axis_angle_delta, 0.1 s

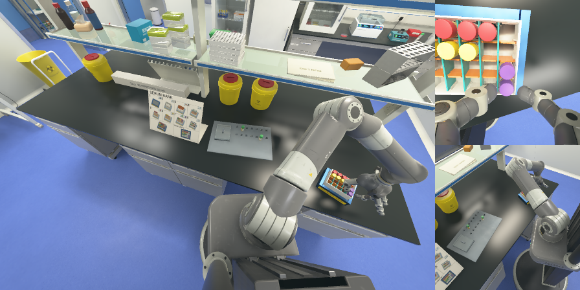R 200 -586 102, -4 -5 -100, -69 -72 6, 28, tips 0 -27 176, 30 124 158, 0 24 177, -30 122 160. Base. Camera 11 153 892, 55 -2 -83, -4 -100 0

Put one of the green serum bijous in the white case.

position: 1.5 1.3 1.6; rotation: 0.83 -0.48 0.28 0.1; gripper: 3.3; thumb: 0.0 -0.3 0.0; index: 0.0 0.1 0.0; middle: 0.0 0.3 0.0; ring: 0.0 0.4 -0.4
base: 0.0 0.0 0.0
